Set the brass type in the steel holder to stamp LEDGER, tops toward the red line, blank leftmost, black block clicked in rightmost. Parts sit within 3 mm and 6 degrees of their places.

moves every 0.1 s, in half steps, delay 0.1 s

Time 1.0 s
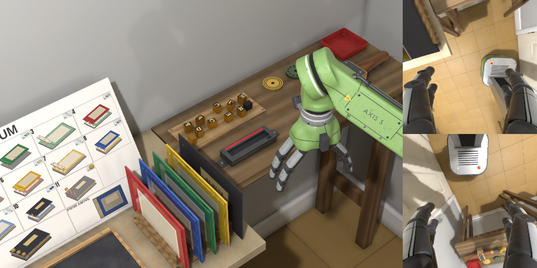C544 R642742510500600500404500471126t518426647i518574647m482574647r482426647e704704472 L544750482500600500596500529126t518574647i518426647m482426647r482574647e607710444

R502500499 L502498499
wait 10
Re500498500 Le498512501
hold
hold
R502496499
hold
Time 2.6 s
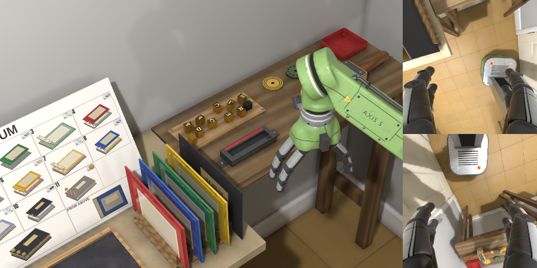C544 R642742510500600500404500471126t518426647i518574647m482574647r482426647e704704472 L544750482500600500596500529126t518574647i518426647m482426647r482574647e607712445

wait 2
B502501500
B509503500
B521507500
B534511500
B544515500
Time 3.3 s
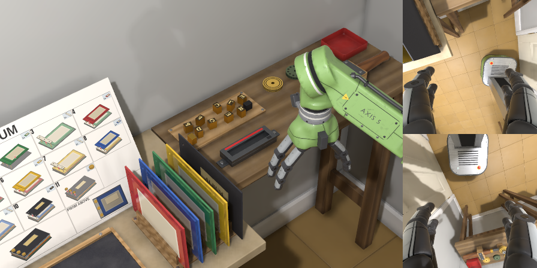C544 R639741513500600501404500471126t518426647i518574647m482574647r482426647e699704478 L542749485499600501596500529126t518574647i518426647m482426647r482574647e602712451

B551517500
B554518501
B555518501
B551517500
B544515500
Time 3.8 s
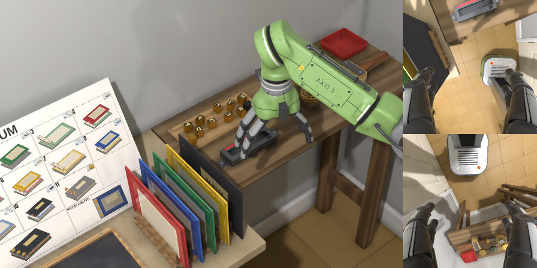C544 R621742538500600500404500471126t518426647i518574647m482574647r482426647e683704502 L524751510500600500596500529126t518574647i518426647m482426647r482574647e586712474

B534512500
B524508500
hold
hold
hold
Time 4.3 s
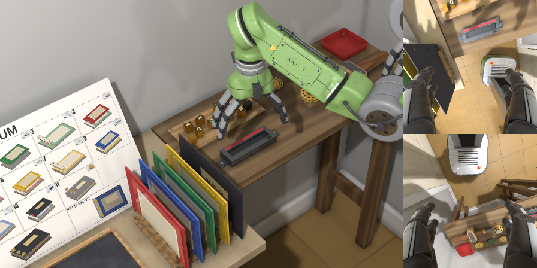C544 R613742550500600500404500471126t518426647i518574647m482574647r482426647e677704510 L516751521500600499596500529126t518574647i518426647m482426647r482574647e580711483

hold
hold
hold
hold
hold
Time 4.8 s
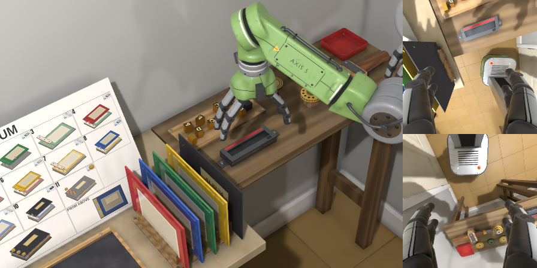C544 R614742549500600500404500471126t518426647i518574647m482574647r482426647e676704511 L517750520500600500596500529126t518574647i518426647m482426647r482574647e580712483

L503498498
hold
hold
L500498503500502500500t500495500i500505500m500505500r500495500
L496500508500506500500t500489500i500511500m500511500r500489500
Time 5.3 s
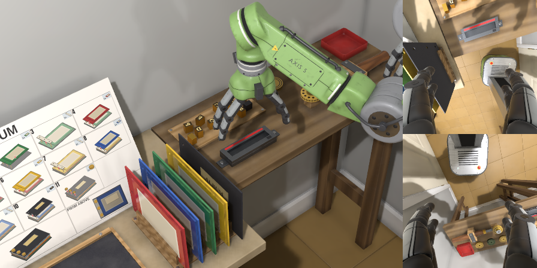C544 R614742549500600500404500471126t518426647i518574647m482574647r482426647e676704511 L517750520500600500596500529126t518574647i518426647m482426647r482574647e579712483

L489500515500512500500t500488500i500512500m500512500r500488500e490494507
L485500521501518502500t500490500i500511500m500511500r500489500e485488511
Re500500500 L479498528503526500500t500493500i500511500m500511500r500489500e477488517
Re500504500 L475500533503532500500t500495500i500511500m500511500r500489500e471492521
L470506540503538500500t500495500i500511500m500511500r500489500e465498526
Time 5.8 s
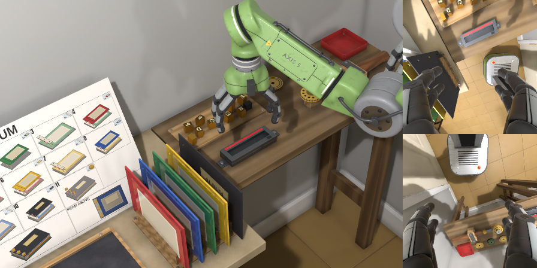C544 R614742549500600500404500471126t518426647i518574647m482574647r482426647e676704511 L512750526500600500599500513098t518558647i518444647m482444647r482556647e574709487

L465514543503542500500t500494500i500511499m500511499r500489499e461504528
L463524547504544502500t500493499i500511494m500511494r500489494
L463530547506544501500t500492500i500512490m500512490r500488490
L462536546504544499500t500491498i500513485m500513485r500487485
L462540546503544500500t500491495i500511489m500511489r500489489
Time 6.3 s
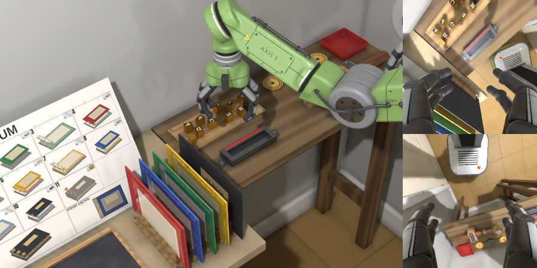C544 R614742549500600500404500471126t518426647i518574647m482574647r482426647e676704511 L503756538502600503597499476069t518548647i518462640m482462640r482538640e563711495

L463544544504544502500t500491491i500510493m500510493r500490493
L463546544506544501500t500491489i500510498m500510498r500490498
L462546543506544501500t500489489i500506500m500506500r500494500
L462546543503544500500t500490493i500505500m500505500r500495500
L466544538503540500500t500492496
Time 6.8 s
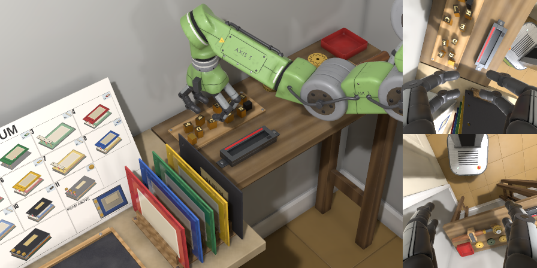C544 R614742549500600500404500471126t518426647i518574647m482574647r482426647e676704511 L492768550504600504580499440039t518531633i518477631m482477631r482523631e551713504

L470538534503536500500t500492499
L475534526504528502500t500497499i500502499m500502499r500498499
L481528521504522502500t500494497i500508496m500508496r500492496
L489520513501516502500t500498500i500501500m500501500r500499500
L495512506501510502500t500496499i500505498m500505498r500495498
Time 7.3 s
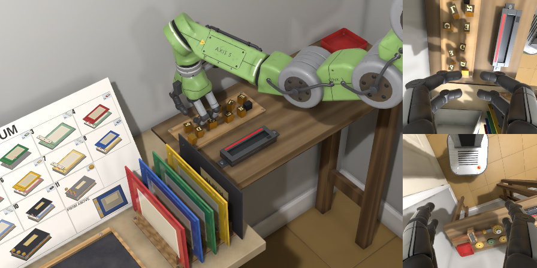C544 R614742549500600500404500471126t518426647i518574647m482574647r482426647e677704511 L485778558506600504561499421024t518522629i518482629m482482629r482518629e543710510

Lt500500501i500496502m500496502r500504502
Lt500500501
Lt500501501
hold
hold
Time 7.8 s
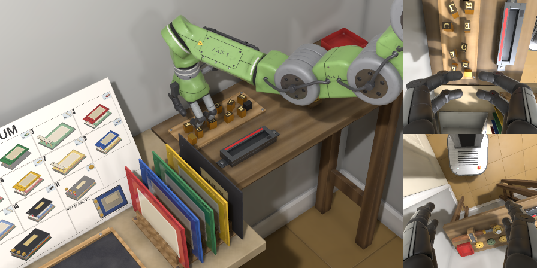C544 R614742549500600500404500471126t518426647i518574647m482574647r482426647e676704511 L484779558506600504559500419026t518521630i518479630m482479630r482521630e543711510

hold
hold
L503496498
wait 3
Lm500506502r500494502
hold
Lm500506502r500494502
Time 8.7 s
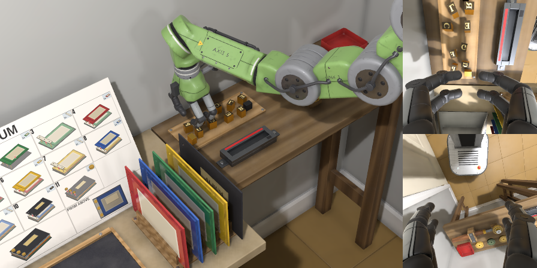C544 R614742549500600500404500471126t518426647i518574647m482574647r482426647e676704511 L484779558506600504559500419026t518521630i518479630m482481632r482519632e543711510

Lm500507502r500493502
Lm500507502r500493502
Lm500506502r500494502
Lm500502503r500498503
Lm500500503r500500503
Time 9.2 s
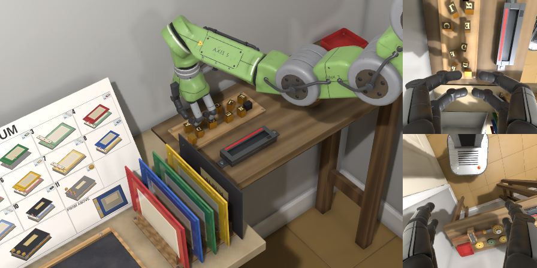C544 R614742549500600500404500471126t518426647i518574647m482574647r482426647e676704511 L484779558506600504559500419026t518521630i518479630m482490635r482510635e543711510

Lm500498504r500502504
Lm500497504r500503504
Lm500497504r500504504
Lm500496504r500504504
Lm500496503r500504503
L503500500m500495503r500504503
L503502500m500495503r500504503
L503508500m500496503r500504503
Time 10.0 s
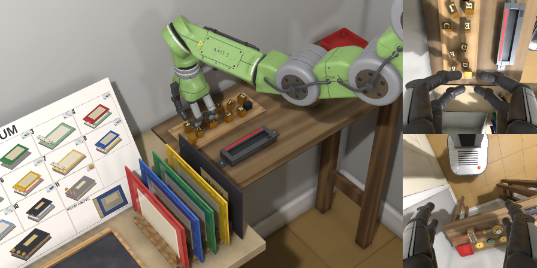C544 R614742549500600500404500471126t518426647i518574647m482574647r482426647e676704511 L484779558506600504559500419026t518521630i518479630m482482644r482517644e543711511

L503512500m500497502r500503502
L504516502
L504518502
L502518503
L502518503
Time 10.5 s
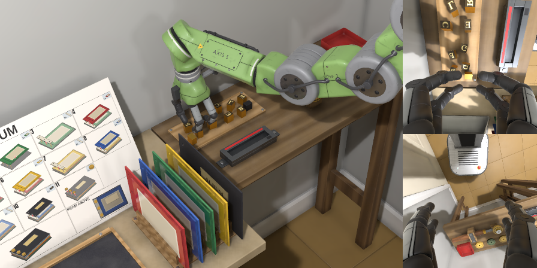C544 R614742549500600500404500471126t518426647i518574647m482574647r482426647e676704511 L484784559506600504559500419026t518521630i518479630m482479646r482521646e542711511

L502518503
L504516502
L504508502
L504506499
hold
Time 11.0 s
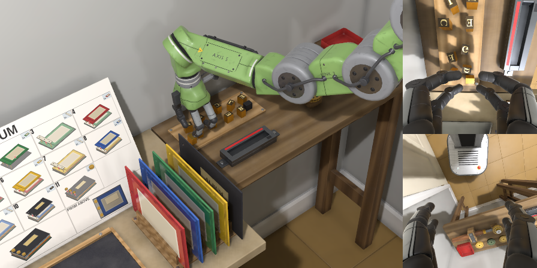C544 R614742549500600500404500471126t518426647i518574647m482574647r482426647e676704511 L484788560506600504559500419026t518521630i518479630m482479646r482521646e542711512

hold
hold
L502502499
L502506499500498500500
L503514498
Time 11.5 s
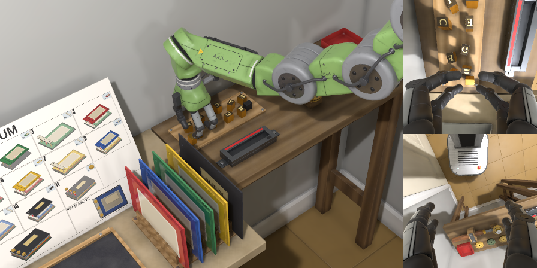C544 R614742549500600500404500471126t518426647i518574647m482574647r482426647e676704511 L484789560506600504559500419026t518521630i518479630m482479646r482521646e542711512

L503518498
L502518499
L503514500
L503510498
hold
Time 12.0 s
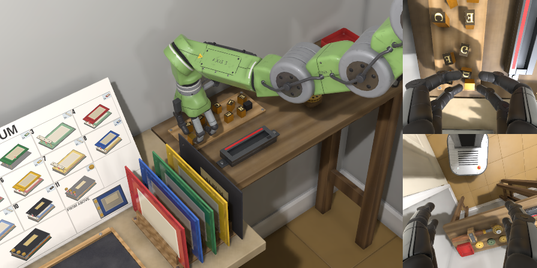C544 R614742549500600500404500471126t518426647i518574647m482574647r482426647e676704511 L485794560506600504559500420026t518521630i518479630m482479646r482521646e541711513

L502498499
hold
hold
Lm500506500r500494500
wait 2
Lm500504500r500496500
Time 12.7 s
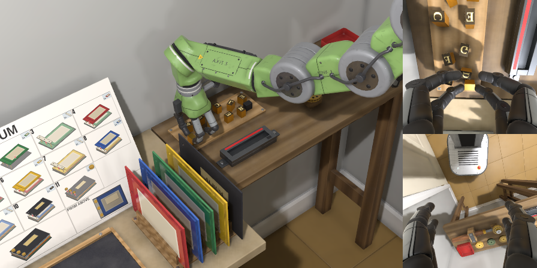C544 R614742549500600500404500471126t518426647i518574647m482574647r482426647e676704511 L485794560506600504559500420026t518521631i518479630m482483647r482517647e541711513

Lm500506500r500494500
Lm500509499r500492499
Lm500510498r500490498
Lm500512497r500488497
Lm500513495r500487495
Lm500514495
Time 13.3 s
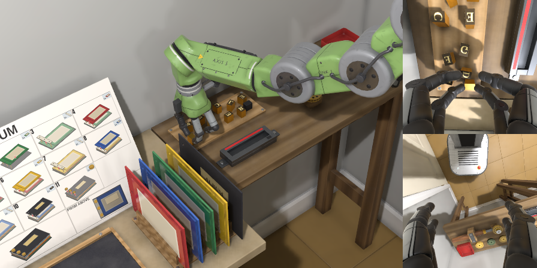C544 R614742549500600500404500471126t518426647i518574647m482574647r482426647e676704511 L485794560506600504559500420026t518521630i518479630m482484648r482516648e541711513

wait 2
L502490499
L502480499
L502466499
L508462497
L523464488
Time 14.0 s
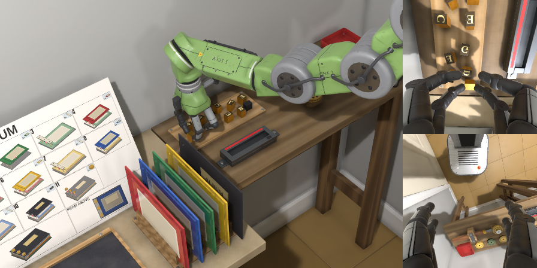C544 R614742549500600500404500471126t518426647i518574647m482574647r482426647e676704511 L485789560506600504559500420026t518521630i518479630m482484648r482516648e542711512

L543472478
L562484467
L576492462e565542457
L581500458e570542454
L576502459
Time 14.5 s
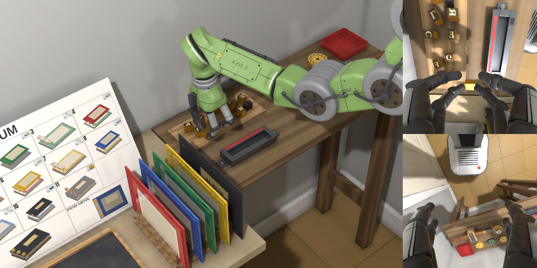C544 R614742549500600500404500471126t518426647i518574647m482574647r482426647e676704511 L498785553505600505559501420026t518521630i518479630m482484648r482516648e558721502

L564506465
L551512475
L529512486
L512512493
hold
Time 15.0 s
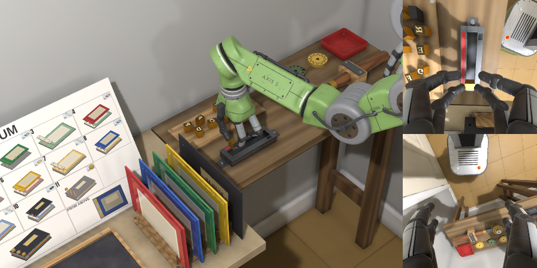C544 R614742549500600500404500471126t518426647i518574647m482574647r482426647e676704511 L510787547506600504559500420026t518521630i518479630m482484648r482516648e567724495

hold
hold
hold
L500502497
L498506497
